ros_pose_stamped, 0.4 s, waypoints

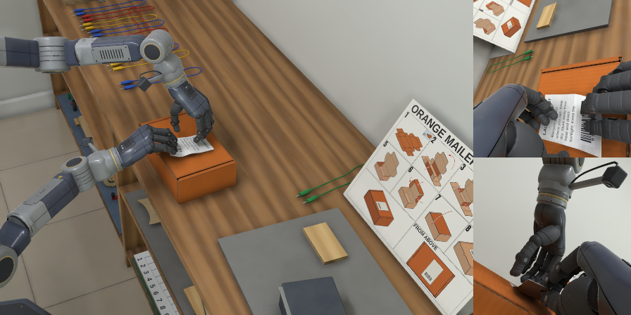R 566 135 908, 88 20 -44, 43 10 90, 0, tips 16 40 124, 22 50 125, 5 52 124, -12 45 120, -27 49 109. L 614 172 908, -9 7 -99, -78 62 11, 44, tips 15 -17 124, 21 -76 125, 4 -76 125, -12 -77 122, -28 -78 109. Base. Camera 429 -1085 1925, 19 73 -65, 98 -21 4
right_pose: {position: {x: 0.5656, y: 0.1352, z: 0.9083}, orientation: {x: 0.530, y: 0.662, z: 0.413, w: 0.331}}
right_gripper: {position: 0.0000}
right_thumb: {thumb_x: 0.0156, thumb_y: 0.0405, thumb_z: 0.1238}
right_index: {index_x: 0.0225, index_y: 0.0498, index_z: 0.1254}
right_middle: {middle_x: 0.0052, middle_y: 0.0524, middle_z: 0.1235}
right_ring: {ring_x: -0.0118, ring_y: 0.0453, ring_z: 0.1199}
right_little: {little_x: -0.0272, little_y: 0.0488, little_z: 0.1091}
left_pose: {position: {x: 0.6135, y: 0.1721, z: 0.9081}, orientation: {x: 0.435, y: -0.899, z: -0.049, w: 0.025}}
left_gripper: {position: 0.0439}
left_thumb: {thumb_x: 0.0148, thumb_y: -0.0173, thumb_z: 0.1242}
left_index: {index_x: 0.0211, index_y: -0.0763, index_z: 0.1254}
left_middle: {middle_x: 0.0042, middle_y: -0.0761, middle_z: 0.1252}
left_ring: {ring_x: -0.0125, ring_y: -0.0770, ring_z: 0.1220}
left_little: {little_x: -0.0276, little_y: -0.0784, little_z: 0.1089}
base: {forward: 0.0000, left: 0.0000, turn_left: 0.000}

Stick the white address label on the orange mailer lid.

right_pose: {position: {x: 0.5654, y: 0.1353, z: 0.9083}, orientation: {x: 0.530, y: 0.662, z: 0.413, w: 0.331}}
right_thumb: {thumb_x: 0.0182, thumb_y: 0.0568, thumb_z: 0.1176}
right_index: {index_x: 0.0198, index_y: 0.0374, index_z: 0.1197}
right_middle: {middle_x: 0.0051, middle_y: 0.0461, middle_z: 0.1202}
right_ring: {ring_x: -0.0117, ring_y: 0.0440, ring_z: 0.1192}
right_little: {little_x: -0.0273, little_y: 0.0487, little_z: 0.1091}
left_pose: {position: {x: 0.6077, y: 0.1714, z: 0.8869}, orientation: {x: 0.435, y: -0.899, z: -0.048, w: 0.024}}
left_gripper: {position: 0.0437}
left_thumb: {thumb_x: 0.0147, thumb_y: -0.0173, thumb_z: 0.1242}
left_index: {index_x: 0.0211, index_y: -0.0764, index_z: 0.1254}
left_ring: {ring_x: -0.0125, ring_y: -0.0775, ring_z: 0.1222}
left_little: {little_x: -0.0276, little_y: -0.0782, little_z: 0.1088}
